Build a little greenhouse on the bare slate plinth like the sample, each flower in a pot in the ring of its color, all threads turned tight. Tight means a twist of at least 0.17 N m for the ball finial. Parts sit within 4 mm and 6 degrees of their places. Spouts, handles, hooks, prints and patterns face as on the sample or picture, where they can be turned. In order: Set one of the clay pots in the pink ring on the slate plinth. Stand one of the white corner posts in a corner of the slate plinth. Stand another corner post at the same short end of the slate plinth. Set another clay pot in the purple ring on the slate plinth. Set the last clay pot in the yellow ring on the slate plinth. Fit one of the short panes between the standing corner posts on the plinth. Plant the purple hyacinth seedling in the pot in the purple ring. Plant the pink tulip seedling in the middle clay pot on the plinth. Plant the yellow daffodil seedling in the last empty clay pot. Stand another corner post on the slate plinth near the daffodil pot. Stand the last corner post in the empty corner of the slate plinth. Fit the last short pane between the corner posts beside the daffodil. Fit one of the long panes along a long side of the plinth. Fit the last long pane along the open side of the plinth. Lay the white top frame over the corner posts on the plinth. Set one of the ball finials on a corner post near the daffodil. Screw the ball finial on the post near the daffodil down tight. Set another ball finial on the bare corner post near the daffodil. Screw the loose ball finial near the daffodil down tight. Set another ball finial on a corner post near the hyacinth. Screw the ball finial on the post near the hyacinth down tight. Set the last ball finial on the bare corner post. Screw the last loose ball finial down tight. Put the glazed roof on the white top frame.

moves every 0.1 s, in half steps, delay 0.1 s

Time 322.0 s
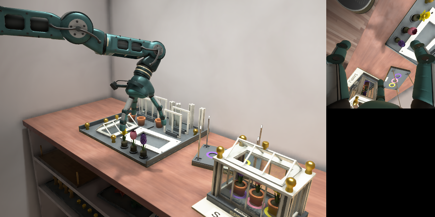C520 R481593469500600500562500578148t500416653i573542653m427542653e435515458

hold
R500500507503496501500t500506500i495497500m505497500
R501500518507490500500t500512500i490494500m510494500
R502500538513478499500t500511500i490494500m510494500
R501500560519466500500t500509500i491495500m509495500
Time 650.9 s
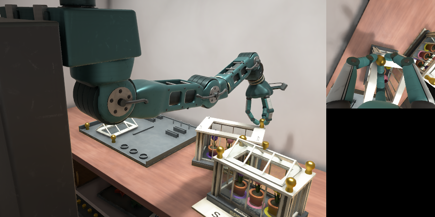C520 R597599489517596476437492423021t500482653i517510654m484509653e530558445

R499500498500454500500t500498499i501501499m498501499
R498500497500442500500t500497500i502501500m497501500
R499500494501426502500t500497500i503501500m497502500
R499500494501404502500t500498500i502501499
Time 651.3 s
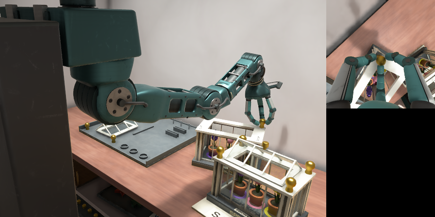C520 R597599489525596484469493405026t500479653i519511653m482510652e531566441

R501500495500390500500i501500499
R501502495498386501500
R502500496499398503500i499500500
R501498497502420503500
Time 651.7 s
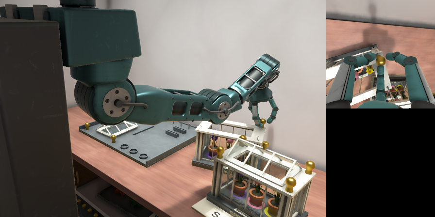C520 R597599489529596505544492411029t500478652i520512652m480511653e537566435

R499498498501442502500
R499498498500468500500
hold
hold
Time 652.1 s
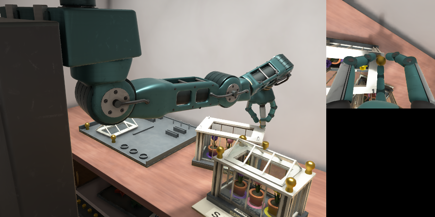C520 R597599489524596515572493431029t500478652i520511652m480511653e541553432

Rt500501500m501500500
R500500500500504500500t500505500i496497500m505497500
R500500500500506500500
R500502500500510500500t500505500i495497500m505497500
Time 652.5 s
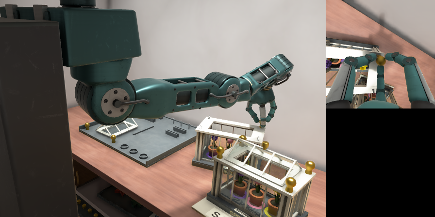C520 R597599489524596515571493430024t500480653i518510653m482510653e541553432

R501500502500516500500t500501500i500500499m505497500
R499500503500528500500t500503499i496498498m504498498
R499502503500540500500t500506497i492495496m508495495
R499502503500554500500t500507497i491495496
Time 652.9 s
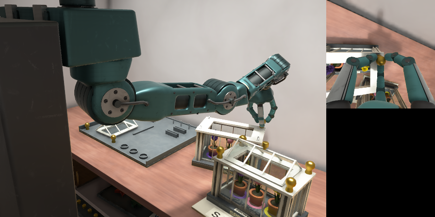C520 R597599489526596511559493420021t500482653i517510653m484509653e540558433

R499500503500566500500
R499500505500584500500
R500500504499600498500
R501500506499610498500
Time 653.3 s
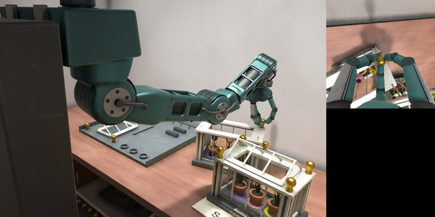C520 R597599489528596496511493401019t500482652i516510652m485509652e536567436

R501500506500610500500t500507497i491495496m509495496
R501500506500592500500t500508496i490494495m510494495
R502500503499570498500t500509496i489493495
R501500502499540498500m511494494
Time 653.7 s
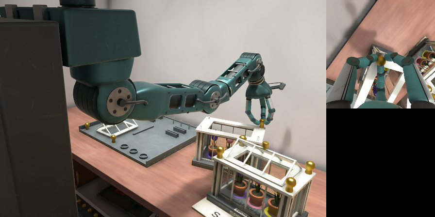C520 R598599489518596478443492418019t500483652i516510652m485509652e531562443

hold
R498500501502502499500t500508496
hold
R500500500500500500500
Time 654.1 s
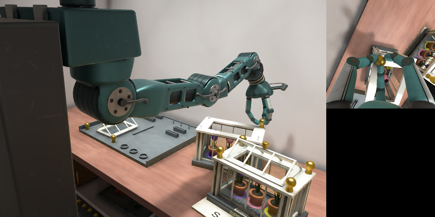C520 R598599489517596476434493425019t500483652i516509652m485509652e530557445

hold
hold
R500500500500494500500t500506497i492495496m508495496
R498500501500488500500t500502499i497498499m503498499
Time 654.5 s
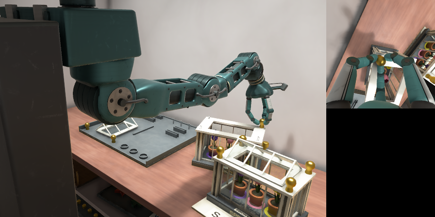C520 R598599489517596476434492425019t500483652i516509652m485509652e530557445

R498500501500474500500t500499500i501500500m499500500
R500500500501462502500t500499500i501501500m499501500
R499500498501448502500t500498500i501501500m498501500
R498500497500434500500t500497500i501501500m498501500
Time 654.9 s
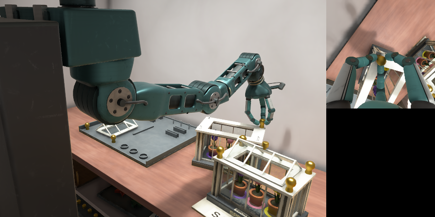C520 R597599489521596480452492413023t500481652i519511653m484509652e531562443

R499500494500414500500m498501500
R499500494501396502500i501501499
R501500495501388502500i500500499
R501500495501390502500t500499500m499501500
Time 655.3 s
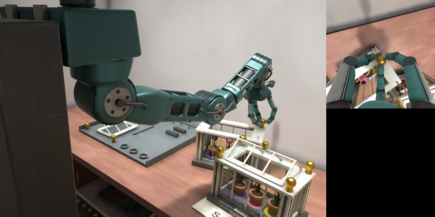C520 R597599489529596497515493401027t500479652i520511652m482511652e534568437

R502500496501412502500
R503498498501434502500
R502498499500454500500
R499498498500476500500
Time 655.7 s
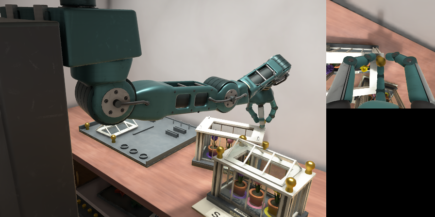C520 R598599489525596514568493427028t500478652i519511652m481511653e540557433

hold
hold
hold
R500500500500504500500t500504500i497498500m504498500
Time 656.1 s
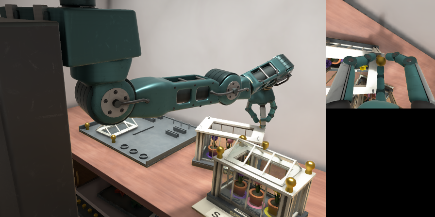C520 R597599489524596515572493431028t500478652i519511652m481511653e541551432

R500500500500506500500
R498500501500510500500t500504500i496498500m505497500
R499500503500516500500t500505500i496498500m501500500
R499500503500528500500t500501500i499499500m502499499
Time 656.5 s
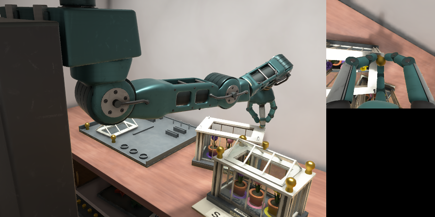C520 R597599489525596514568493427022t500481653i517510653m483510653e541554432

R499502503500542500500t500504498i495497497m507496496
R499502503500554500500t500506496i491495495m512493494
R499500503500566500500t500505497i492496496m510494495
R500500504500582500500m509495496
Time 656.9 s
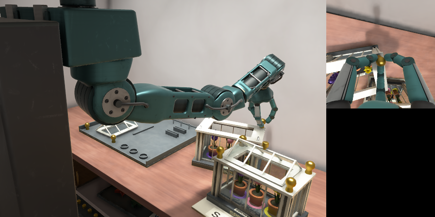C520 R598599489528596505541493409019t500483652i516509652m484509652e538563434

R500500504499600498500
R500498504499610498500t500505498m509495496
R501500506500610500500t500506498i491495496m510494495
R503498505502594499500t500507497i490495495m511494494
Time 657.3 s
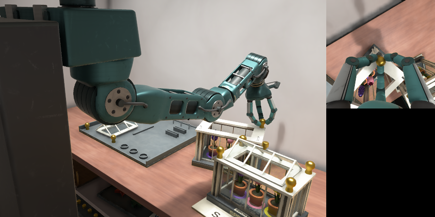C520 R598599489524596485471492405019t500483652i516509652m484509652e533567439

R502498503501572497500m512493494
R501498502499540498500i490495495
Ri490495495
hold
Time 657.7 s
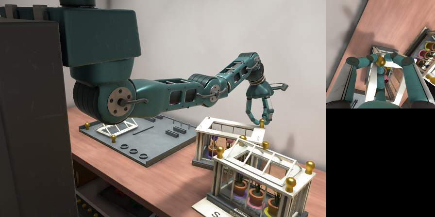C520 R598599489516596476433493426019t500483652i516509652m484509652e531557445

hold
R498498501500494500500t500503499i495497498m506497498
R498498501500486500500t500501500i500500501m501500500
R498500501500474500500t500499500i501500500m499500500
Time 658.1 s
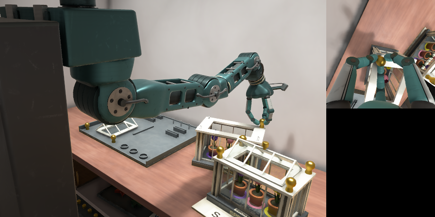C520 R598599489517596477436493424020t500483652i516509652m484509653e530558445

R497500499500462500500t500498499i501501499m499501499
R499500498500448500500t500498499i501501499m498501499
R498500497500434500500t500498500
R499502494500414500500
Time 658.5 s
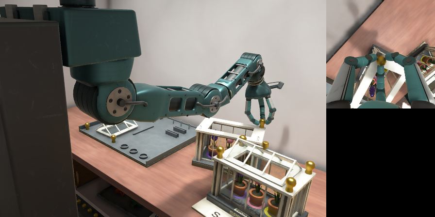C520 R598599489524596483462493408024t500480651i519511652m482510652e531565442

R499502494498396501500
R501500495499388503500t500499500
R501498495501388502500m499500500
R501500495501408502500t500499500i501500500
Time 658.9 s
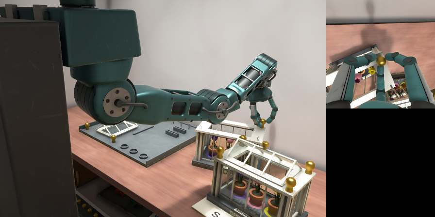C520 R598599489529596503534492406026t500479652i519511652m481511652e536567435

R501500497501430502500
R500498500501456502500t500499500
R499498498500480500500
hold
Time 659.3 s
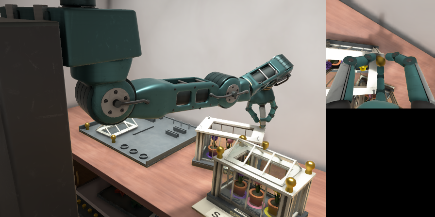C520 R598599489524596516572493430028t500478652i519511652m481511652e541553432

hold
hold
R500500500500502500500t500503500i496498500m504498500
R500500500500506500500
R498500501500510500500t500503500
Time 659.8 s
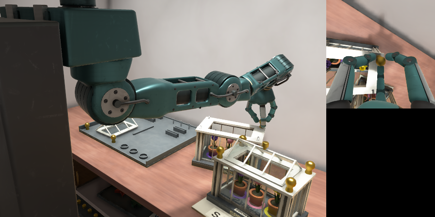C520 R598599489524596515572493431027t500478652i519511652m481511652e541553432

R499500503500514500500t500503501i496498500m504498500
R499500503500528500500t500503501i501500500m499500500
R499500503500542500500t500499500i499499499m501499499
R499502503500554500500t500503498i495497497m506497497
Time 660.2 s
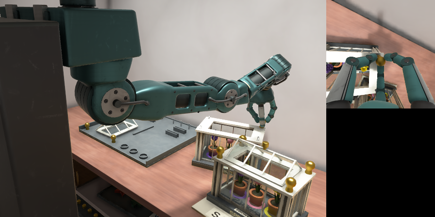C520 R598599489526596512563493422021t500481653i516509653m483510653e540558433

R499502503500566500500t500506496i490494495m511494495
R499500503500584500500t500506497i492495496m509495496
R500500504500600500500m509495496
R500500504499610498500t500506497i491495496m510495495
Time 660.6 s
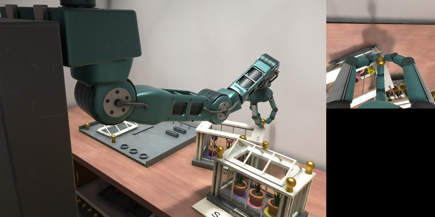C520 R598599489528596499520493402020t500482652i516509652m484509652e536567436

R500500504499610498500t500507497i490495496m511494495
R500498504499594498500
R502498503499572498500i490494495
R502498503499540498500
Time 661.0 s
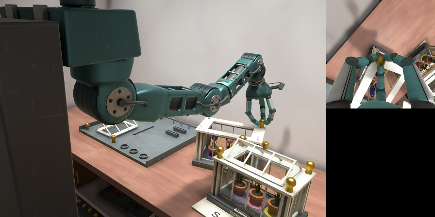C520 R598599489520596479448492415020t500482652i515509652m484509652e531563443

hold
R499498503502502499500i491495496m510494495
Ri490494495m511493494
R498500501500500500500t500507497
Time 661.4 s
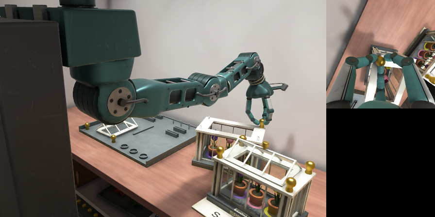C520 R598599489516596476434492425020t500482652i515509652m484509652e530557445

Rt500505498i492496496m508495496
R499500503500494500500t500502499i497499499m503498499
R498498501500486500500t500499500i501500500m499500500
R498500501500474500500i501501500m499501500
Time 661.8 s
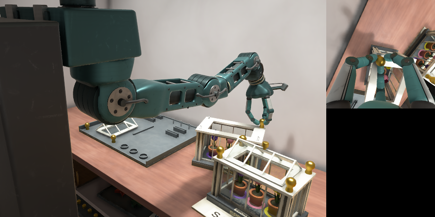C520 R598599489517596476435493425020t500482652i516509652m484509652e530558445

R498500501500460500500t500498500i501501500m498501500
R499500498500446500500
R498500497498434501500t500499500i500500499
R499502494499416503500
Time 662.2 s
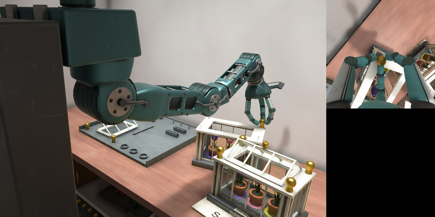C520 R598599489523596482457493410025t500479652i518511653m482510653e531565442

R499502494499396503500
R501500495501386502500
R502500496501390502500
R501498497501414502500
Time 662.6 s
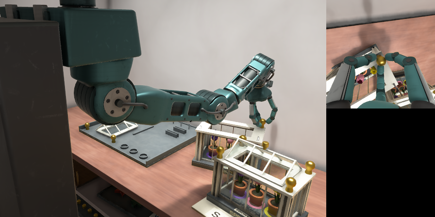C520 R597599489529596500526492404025t500479652i518511652m482511653e536567435

R501498497501436502500i501500500m499500500
R501500497499454503500t500499501
R501498497500476500500
R499498498500492500500
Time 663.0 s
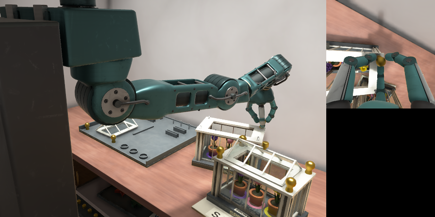C520 R598599489524596514570493429026t500479652i519511652m481511653e541552432

Rt500499500
hold
hold
R498500501500502500500t500505500i498499501m504498500
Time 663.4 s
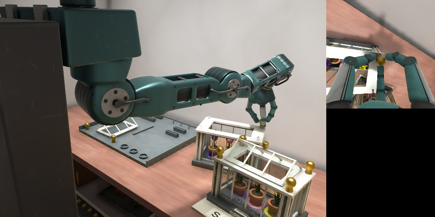C520 R598599489524596515572493431027t500478653i519511652m481511653e541550432

R498500501500506500500i497498501m505497500
R500500500500510500500t500505500i496498500
R501500502500516500500t500505500i495497500m501500500
R499502503500528500500t500504498i496498498m505497497
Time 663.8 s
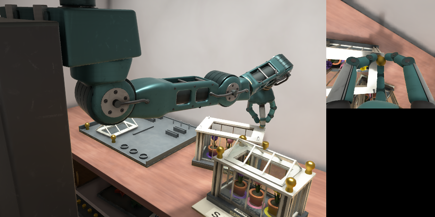C520 R597599489524596514570493428022t500482653i517510653m483510653e541553432

R499502503500542500500t500506497i492496496m509495495
R499502503500554500500m510494495
R499500503500564500500m509495496
R499500503499584498500
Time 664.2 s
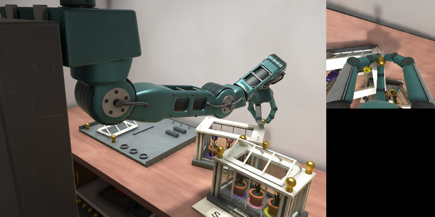C520 R597599489527596507547493412019t500483652i516509653m484509652e538563434

R499500503499602498500
R500500504500610500500t500506497m508495496
R502500503502608499500t500507497i492495496m509495496
R501500502501594497500i490495495m510494495
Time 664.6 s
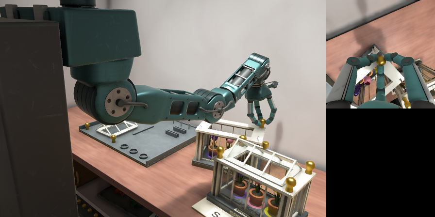C520 R598599489525596487481492402019t500483652i516509653m484509652e533567439

R501500502499572498500t500508496i489494494m511493494
R501500502500540500500
R500498500500514500500
Rt500506497i491495495m509494495
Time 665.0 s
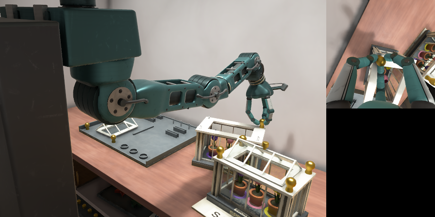C520 R598599489516596477435493425019t500483652i516509652m484509652e531558445

Rt500505498i493496497m508495497
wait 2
Rm508495496
R497498499
hold
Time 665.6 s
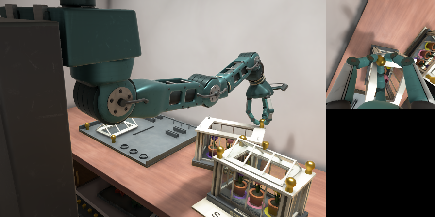C520 R598599489516596476434493425019t500483652i516509652m484509653e531557445

hold
R499498498500496500500t500505498i494497497m506496497
R499498498500488500500t500502499i498499499m502499499
R497498499500474500500t500499500i501500500m499500500
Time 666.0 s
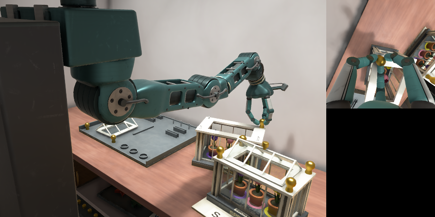C520 R598599489516596477435493424019t500483652i516509652m485509653e530558445

R497498499500460500500t500499500i501501500m499501500
R498500497500448500500t500498500i501501500m498501500
R498500497500436500500t500498500i502501500m498501500
R499500494500414500500t500497500i502501500m498501500
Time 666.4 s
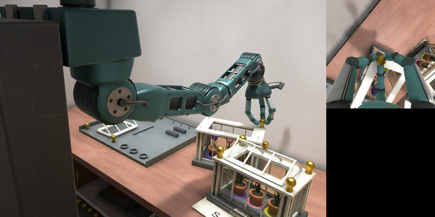C520 R597599489522596482457493410023t500481653i518511653m483510653e531565442

R499500494500396500500i501501500m498501500
R500500493501388502500
R501500495499390503500
R502500496501408502500
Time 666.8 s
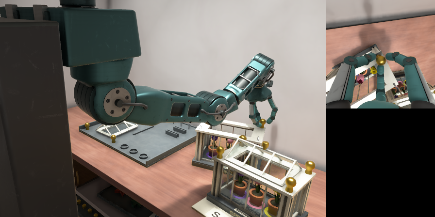C520 R597599489529596500525492404028t500478653i520511653m481511653e536568435

R502500499501428502500
R500500500500456500500
R499498498500482500500
R499500498
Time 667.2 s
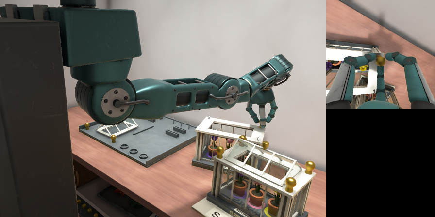C520 R598599489525596515571493430028t500478653i520511653m481511653e541553432

hold
Rt500503500i498499500m502499500
R500500500500502500500t500506500i495497500m505497500
R498500501500504500500
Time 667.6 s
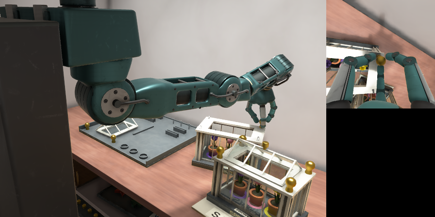C520 R597599489524596515572493431028t500478653i519511653m481511653e541553432

R498500501500508500500t500506500i495497500m505497500
R500500500500514500500t500502499i497498499m502499499
R500502500500526500500t500505497i493496496m507496496
R499502503500540500500t500508496i489493494m511494494
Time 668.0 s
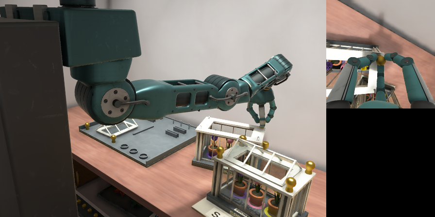C520 R597599489525596514568493427021t500482654i517510654m484509654e541556432

R499502503500552500500t500510495i487493493m512493493
R499500503500562500500
R499500503500580500500t500508496i490494494m509495495
R500500504500598500500t500507498i491495496m507496497
